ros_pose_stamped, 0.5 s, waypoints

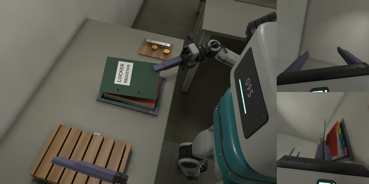R 348 -261 99, 85 50 -13, 0 -25 -97, 2. L 523 277 297, 99 -16 -4, -12 -89 44, 128. Base. Camera 379 325 735, 3 -59 -81, -99 -14 6
right_pose: {position: {x: 0.3477, y: -0.2615, z: 0.0991}, orientation: {x: -0.688, y: 0.299, z: -0.389, w: 0.535}}
right_gripper: {position: 0.0023}
left_pose: {position: {x: 0.5228, y: 0.2774, z: 0.2971}, orientation: {x: 0.714, y: 0.107, z: 0.659, w: 0.209}}
left_gripper: {position: 0.1280}
base: {forward: 0.0000, left: 0.0000, turn_left: 0.000}

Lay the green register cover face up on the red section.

right_pose: {position: {x: 0.3294, y: -0.2498, z: 0.0796}, orientation: {x: -0.632, y: 0.365, z: -0.405, w: 0.550}}
right_gripper: {position: 0.0005}
left_pose: {position: {x: 0.5231, y: 0.2772, z: 0.2969}, orientation: {x: 0.714, y: 0.107, z: 0.660, w: 0.209}}
